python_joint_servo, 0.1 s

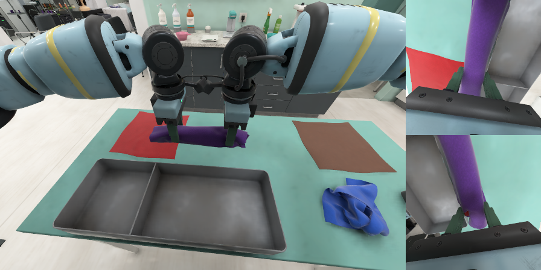R joints 141 24 -101 99 -72 85 -12, 491 -75 977, 1 0 -100, 99 -10 1, 43. L joints 132 23 -90 95 101 -94 -24, 505 72 976, 0 -1 -100, -99 11 0, 44. Torso joints 363. Base. Head 0 46. Camera 210 0 1266, 70 0 -72, 0 -100 0
right.servo_j([2.465, 0.413, -1.764, 1.725, -1.253, 1.480, -0.202])
right.gripper.move(0.043)
left.servo_j([2.296, 0.406, -1.564, 1.658, 1.764, -1.635, -0.418])
left.gripper.move(0.044)
torso.move(0.363)
base.move(0.000, 0.000, 0.000)
head.move(-0.001, 0.801)

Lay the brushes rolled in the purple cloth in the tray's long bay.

right.servo_j([2.464, 0.414, -1.764, 1.725, -1.253, 1.480, -0.208])
right.gripper.move(0.041)
left.servo_j([2.295, 0.404, -1.563, 1.655, 1.763, -1.636, -0.428])
left.gripper.move(0.041)
base.move(-0.004, 0.008, -0.002)
